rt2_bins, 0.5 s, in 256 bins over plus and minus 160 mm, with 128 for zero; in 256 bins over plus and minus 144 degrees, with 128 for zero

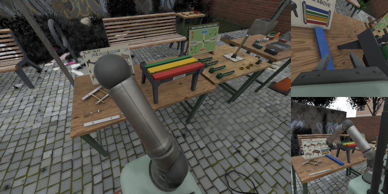R 679 -21 161, 50 -61 -62, -22 -78 59, 63. Camera 5 121 679, 62 -25 -75, -37 -93 0

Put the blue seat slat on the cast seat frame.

0 114 134 87 152 122 137 109
